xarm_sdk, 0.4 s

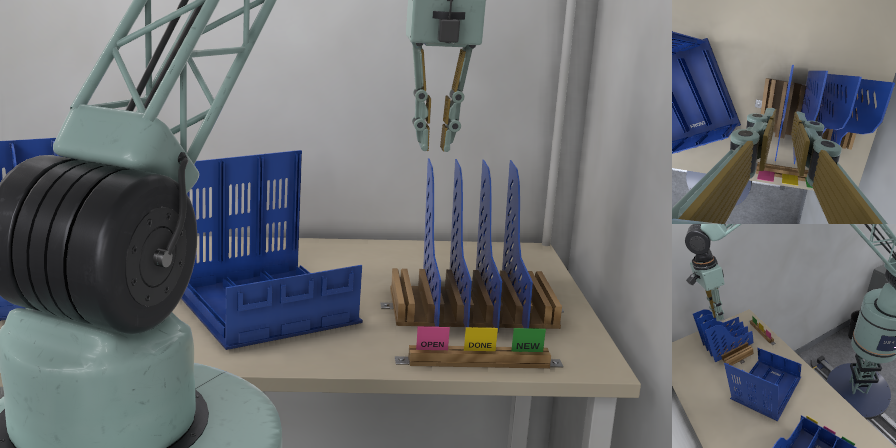R 162 -891 303, 1 1 -100, -80 -59 -2, 24. Base. Camera -585 537 693, 52 -79 -33, -83 -56 3
arm.set_servo_cartesian([161.8, -891.0, 303.5, -179.0, -0.1, -53.6])
arm.set_gripper_position(116)
base.move(0.0, 0.0, 0.0)

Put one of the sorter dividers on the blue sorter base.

arm.set_servo_cartesian([158.5, -893.3, 290.5, -180.0, 0.0, -55.0])
base.move(0.1, 0.0, 0.0)
